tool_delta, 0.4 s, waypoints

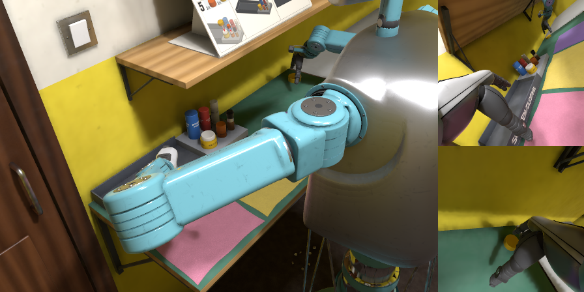R 225 748 1437, -25 97 5, 0 -5 100, 71, tips 15 -12 123, 15 106 124, 6 44 74. L -180 696 817, -4 93 37, 9 37 -92, 96, tips 15 12 123, 21 -106 124, 4 -106 125. Base. Camera 813, -5 60 80, 100 9 0

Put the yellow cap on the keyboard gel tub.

R484548505498501504499t500499500i500500500m500500500 B500500500
